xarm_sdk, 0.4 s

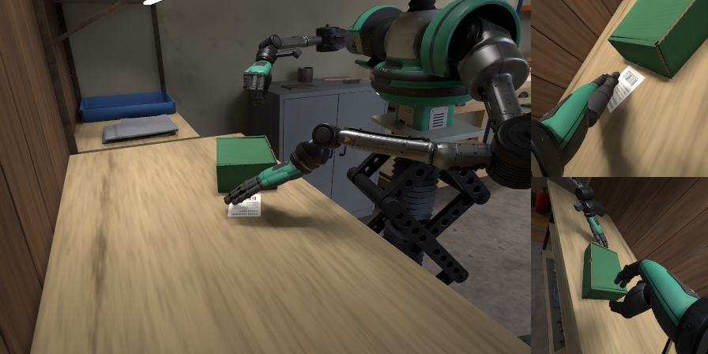R 443 -187 1015, 14 23 -96, 47 84 27, 32, tips 15 23 124, 23 70 125, 6 70 125, -10 40 66, -21 39 60. L 492 213 843, 9 2 -100, -93 37 -8, 29, tips 55 -104 75, 27 -143 98, 4 -153 103, -18 -145 98, -40 -123 86. Base. Camera 643 912 1241, -18 -90 -40, -98 20 -1
right.set_servo_cartesian([442.7, -187.1, 1015.1, 164.6, 0.5, 150.8])
right.set_gripper_position(285)
right.move_thumb(15.1, 23.1, 124.3)
right.move_index(23.3, 70.3, 125.2)
right.move_middle(6.2, 70.3, 125.1)
right.move_ring(-10.2, 40.3, 66.1)
right.move_little(-21.4, 39.3, 59.8)
left.set_servo_cartesian([492.0, 212.9, 842.9, -175.6, 3.0, -111.7])
left.set_gripper_position(258)
left.move_thumb(55.0, -103.7, 74.8)
left.move_index(26.9, -142.6, 97.6)
left.move_middle(4.4, -153.0, 102.5)
left.move_ring(-18.0, -144.9, 97.7)
left.move_little(-40.0, -122.7, 85.8)
base.move(0.0, 0.0, 0.0)

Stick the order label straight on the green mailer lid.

right.set_servo_cartesian([443.0, -187.1, 1015.0, 164.5, 0.5, 150.9])
right.set_gripper_position(281)
right.move_thumb(15.4, 23.6, 124.7)
right.move_middle(6.2, 70.4, 125.1)
right.move_ring(-10.3, 40.1, 66.6)
right.move_little(-20.9, 39.2, 60.2)
left.set_servo_cartesian([550.6, 177.5, 887.7, -188.0, 0.1, -101.8])
left.set_gripper_position(261)
left.move_thumb(56.0, -103.2, 74.7)
left.move_index(26.9, -142.9, 97.4)
left.move_middle(4.4, -152.7, 102.6)
left.move_little(-40.0, -122.9, 85.1)
base.move(0.1, 0.1, 0.0)
